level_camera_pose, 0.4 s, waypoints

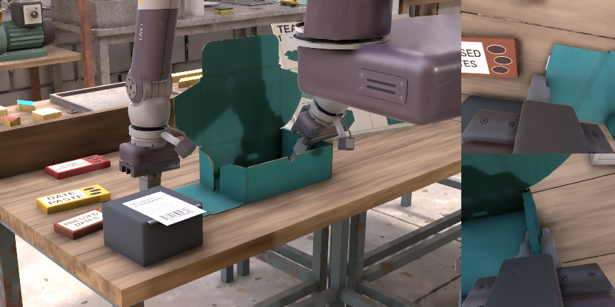R 147 469 1397, -30 86 42, 79 -2 62, 14. L -145 481 1149, -3 100 -3, 78 4 63, 0. Base. Camera 493, 0 31 95, 100 0 0
R537617599470586542579498562014 L464620537497600497578504563000 B500500500

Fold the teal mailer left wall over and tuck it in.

R537619600469584544579496562009 L466612539500600499578501562000
